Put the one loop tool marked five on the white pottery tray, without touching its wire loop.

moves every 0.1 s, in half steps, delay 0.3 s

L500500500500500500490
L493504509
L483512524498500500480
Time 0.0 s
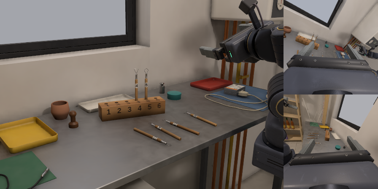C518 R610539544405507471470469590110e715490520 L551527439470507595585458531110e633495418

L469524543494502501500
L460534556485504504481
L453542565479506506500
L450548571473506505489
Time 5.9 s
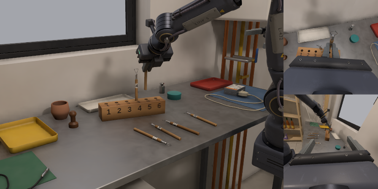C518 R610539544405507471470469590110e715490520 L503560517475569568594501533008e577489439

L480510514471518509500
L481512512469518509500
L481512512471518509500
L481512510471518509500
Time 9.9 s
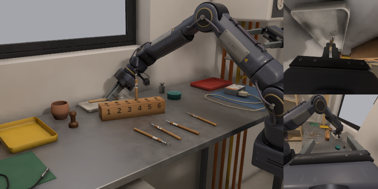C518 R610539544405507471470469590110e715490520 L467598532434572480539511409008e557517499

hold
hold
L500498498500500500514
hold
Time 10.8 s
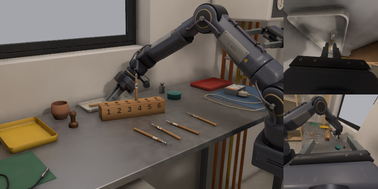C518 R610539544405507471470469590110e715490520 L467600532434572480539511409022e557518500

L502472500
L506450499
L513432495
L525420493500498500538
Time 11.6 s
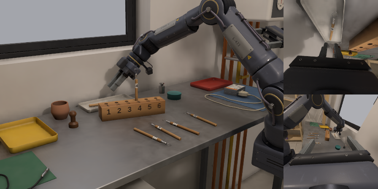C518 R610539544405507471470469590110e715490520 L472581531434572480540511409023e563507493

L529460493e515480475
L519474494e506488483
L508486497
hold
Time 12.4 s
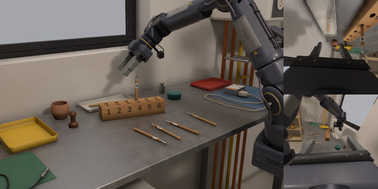C518 R610539544405507471470469590110e715490520 L481569529434573480540511409060e569500486

hold
hold
hold
hold
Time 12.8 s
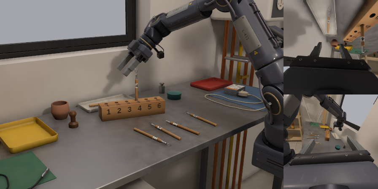C518 R610539544405507471470469590110e715490520 L481569529434572480540511409060e569500486

hold
hold
hold
hold
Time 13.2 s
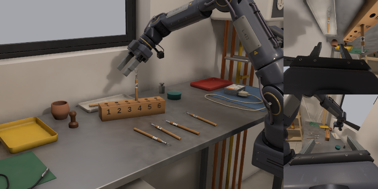C518 R610539544405507471470469590110e715490520 L481569529434572480540511409060e569500486

done
